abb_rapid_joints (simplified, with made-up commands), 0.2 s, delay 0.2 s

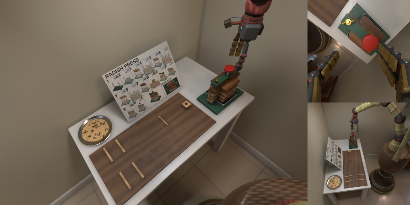R joints 0 18 25 79 0 56 98, 666 0 300, 1 0 -100, 99 -15 1, 87. Torso joints 255. Camera 47 335 801, 62 6 -78, -1 -100 -8
MoveAbsJ [0.3,18.5,25.3,79.1,0.4,56.2,98.4], v10, fine, tool0;
g_MoveTo 87.3;
Set_torso [255.3];

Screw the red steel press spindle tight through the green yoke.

MoveAbsJ [0.2,7.6,28.2,90.2,0.4,53.5,98.4], v300, fine, tool0;
g_MoveTo 90.0;
